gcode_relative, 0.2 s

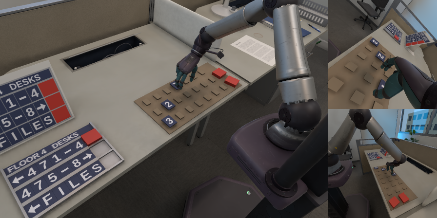R 531 69 70, 0 1 -100, -26 97 1, 69, tips 15 5 125, 23 89 125, 6 89 125, -10 40 66, -22 39 60. Base. Camera -141 657 794, 56 -41 -72, -49 -86 10

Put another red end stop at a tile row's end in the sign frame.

G91 G1 X8.0 Y-47.2 Z-0.4 A-0.2 B0.3 C0.4 S68.5
